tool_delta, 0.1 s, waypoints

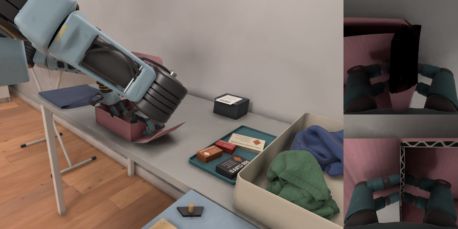R -66 396 784, 9 99 10, -75 0 66, 0, tips 19 -5 110, 19 9 110, -19 6 107, -19 -7 106. L -218 408 929, 14 98 14, -75 2 66, 4, tips 19 11 108, 19 -9 105, -19 -10 107, -19 10 107. Base. Camera 404, 2 38 93, 100 -5 0

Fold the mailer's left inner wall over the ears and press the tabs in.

R500500501500500500501t500505496i500493496m500492494r500507495 L502501512499498500496t500496497i500504499m500505496r500495497 B500500500
